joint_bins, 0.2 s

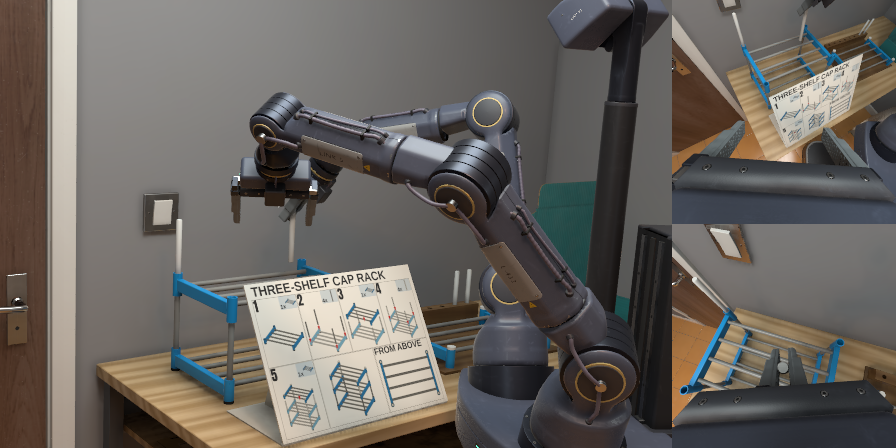R joints 17 4 -13 89 -27 42 15, 457 -550 350, 47 -37 -80, -62 -79 1, 11. L joints -16 43 27 52 0 78 -57, 522 -104 423, -4 -65 -76, -100 6 0, 110. Torso joints 589. Base. Camera 631 1385 677, -14 -97 -17, -99 13 6

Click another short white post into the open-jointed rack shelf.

116 131 138 126 122 134 134 0 128 128 128 128 128 128 128 255 128 128 128 128
